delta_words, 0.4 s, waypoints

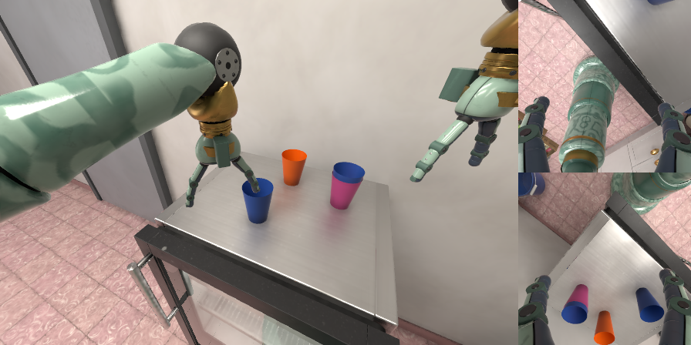R 221 128 204, 0 100 0, -94 0 -34, 83, tips 0 -50 96, 0 49 97. L -52 197 236, 0 100 0, 94 0 34, 83, tips 0 50 96, 0 -49 97. Camera 426, 0 56 83, 100 0 0

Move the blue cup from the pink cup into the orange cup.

R down 105 tipaway 0 L right 1 down 106 tipaway 0
